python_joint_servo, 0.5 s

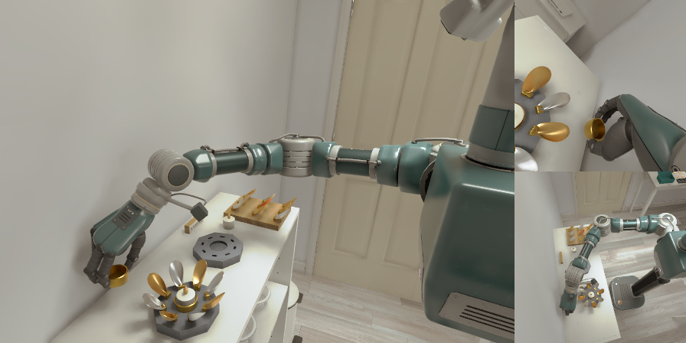R joints 82 12 -82 76 81 -52 -28, 620 159 81, 31 0 -95, 10 99 3, 38, tips 15 20 124, 24 73 126, 6 72 125, -10 40 63, -21 39 57. Torso joints 847. Camera 192 500 490, 37 -86 -36, -91 -41 6
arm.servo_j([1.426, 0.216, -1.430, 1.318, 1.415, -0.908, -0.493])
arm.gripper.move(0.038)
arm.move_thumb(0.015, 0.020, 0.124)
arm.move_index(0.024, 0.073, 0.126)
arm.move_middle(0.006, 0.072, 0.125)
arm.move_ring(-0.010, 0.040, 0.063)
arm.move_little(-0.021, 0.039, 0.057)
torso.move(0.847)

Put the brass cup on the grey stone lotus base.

arm.servo_j([1.490, 0.505, -1.380, 1.653, 1.445, -0.984, -0.446])
arm.gripper.move(0.023)
arm.move_thumb(0.016, 0.035, 0.122)
arm.move_index(0.023, 0.064, 0.124)
arm.move_middle(0.006, 0.064, 0.124)
arm.move_ring(-0.010, 0.040, 0.059)
arm.move_little(-0.021, 0.039, 0.053)
